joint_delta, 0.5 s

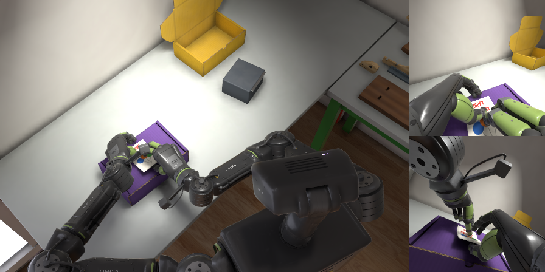R joints 58 -2 -86 103 -18 -88 89, 465 176 108, 61 29 -74, 76 5 65, 28, tips 14 23 124, 24 67 126, 6 66 125, -10 41 61, -21 39 56. L joints 91 65 -106 116 33 -35 104, 537 200 94, 27 -51 -82, -96 -21 -18, 31, tips 18 -23 125, 23 -67 125, 7 -69 126, -10 -40 66, -21 -39 60. Torso joints 282. Base. Camera -150 301 1234, 47 -23 -85, -45 -89 0

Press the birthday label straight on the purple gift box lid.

R569518505604638394506501t501501501i500502500m500502500r500499504l500500502 L496498496497494498500504t485504500i500500500m500502499r500500499l501500500 B500500500
